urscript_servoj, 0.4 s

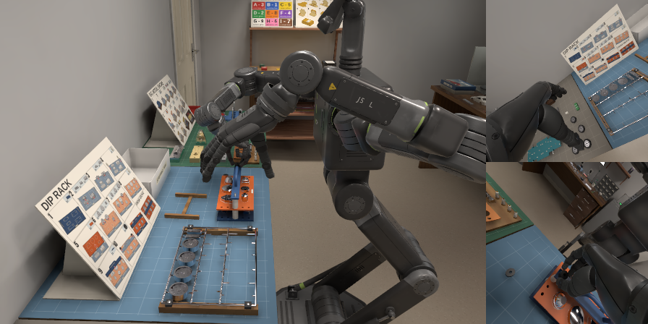R joints 88 30 -99 98 115 -102 -126, 340 -139 111, 0 0 -100, -96 -26 0, 17, tips 20 30 125, 22 65 125, 1 59 125, -10 42 62, -22 40 55. L joints 64 113 -35 116 106 -74 12, 305 473 370, 0 0 -100, -100 0 0, 96, tips 15 12 123, 21 -106 124, 4 -106 125, -13 -107 122, -28 -104 102. Torso joints 301. Base. Camera 274 1121 687, 3 -91 -42, -100 -4 0
servoj([1.5404, 0.5218, -1.7214, 1.7155, 2.0122, -1.7852, -2.1930]) # right
rq_move(210) # right
set_thumb([0.020, 0.030, 0.125]) # right
set_index([0.022, 0.065, 0.125]) # right
set_middle([0.001, 0.059, 0.125]) # right
set_ring([-0.010, 0.042, 0.062]) # right
set_little([-0.022, 0.040, 0.055]) # right
servoj([1.1208, 1.9763, -0.6050, 2.0240, 1.8506, -1.2987, 0.2113]) # left
rq_move(0) # left
set_thumb([0.015, 0.012, 0.123]) # left
set_index([0.021, -0.106, 0.124]) # left
set_middle([0.004, -0.106, 0.125]) # left
set_ring([-0.013, -0.107, 0.122]) # left
set_little([-0.028, -0.104, 0.102]) # left
set_torso([0.301])
set_base([0.000, 0.000, 0.0000])

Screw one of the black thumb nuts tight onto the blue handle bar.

rq_move(227) # right
set_thumb([0.009, 0.036, 0.124]) # right
set_index([0.029, 0.054, 0.124]) # right
set_middle([0.011, 0.062, 0.125]) # right
set_little([-0.021, 0.041, 0.055]) # right
set_base([0.000, 0.000, -0.0002])
